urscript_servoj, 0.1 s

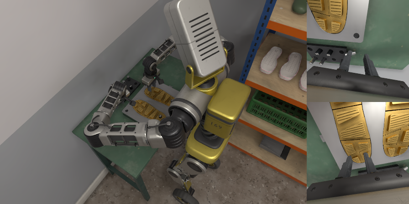R joints 74 36 -96 109 70 -79 78, 392 -114 74, 5 0 -100, 4 100 0, 33. L joints 79 30 -100 99 62 -69 65, 480 86 86, 28 -6 -96, 19 98 0, 33. Torso joints 458. Base. Camera -154 539 1169, 36 -43 -83, -83 -55 -8
servoj([1.2916, 0.6286, -1.6802, 1.9029, 1.2133, -1.3816, 1.3645]) # right
rq_move(179) # right
servoj([1.3782, 0.5272, -1.7422, 1.7283, 1.0857, -1.1982, 1.1321]) # left
rq_move(178) # left
set_torso([0.458])
set_base([0.000, 0.000, 0.0000])

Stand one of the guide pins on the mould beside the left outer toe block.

servoj([1.3576, 0.5151, -1.7221, 1.6543, 1.0723, -1.2895, 1.4439]) # left
rq_move(168) # left
